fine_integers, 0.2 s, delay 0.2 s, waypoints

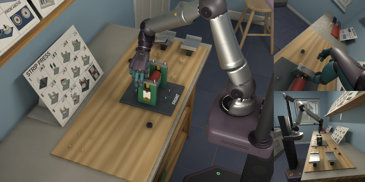R 475 7 173, -1 -1 -100, 0 100 -1, 58, tips 15 7 125, 24 80 125, 7 80 125, -10 40 66, -22 39 59. Base. Camera 14 1202 1237, 28 -70 -66, -93 -38 0
47494,689,17341,31,-31355,105,5777,1542,720,12463,2399,7989,12524,652,8004,12518,-1017,4020,6620,-2170,3877,5936,0,0,0

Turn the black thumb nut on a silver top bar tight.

48127,2216,17297,129,-31124,101,4944,1558,1622,12363,2395,8072,12579,647,7975,12532,-1023,4110,6562,-2142,3874,5935,38,-22,5
